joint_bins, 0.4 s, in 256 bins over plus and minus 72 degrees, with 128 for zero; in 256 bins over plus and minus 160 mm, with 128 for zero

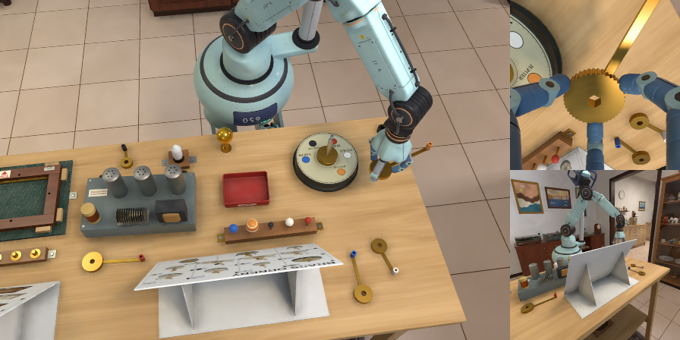R joints -31 25 103 -7 45 27, 406 251 125, 0 -1 -100, 99 15 0, 53, tips 0 -35 146, 30 17 146, -30 17 146. Torso joints 257. Base. Camera 918 -238 1128, -51 14 -85, 26 96 0

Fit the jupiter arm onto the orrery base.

129 119 138 129 126 156 70 128 128 128 128 128 128 128 128 128 128 128 128 128
